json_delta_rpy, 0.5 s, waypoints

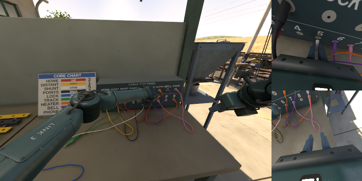R 479 -284 224, 60 10 -80, 17 -99 1, 26. L 705 28 84, 65 17 -74, 26 -97 0, 11. Base. Camera 120 11 466, 90 11 -43, 12 -99 0

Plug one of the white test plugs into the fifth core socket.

{"right": {"position": {"x": 0.3, "y": 0.1, "z": -0.1}}, "left": {"position": {"x": 9.4, "y": 2.9, "z": 0.2}, "rotation": {"roll": 0.0, "pitch": -0.2, "yaw": 0.0}, "grip": 0.00}, "base": {"forward": 0.1, "left": -0.1, "turn_left": 0.0}}
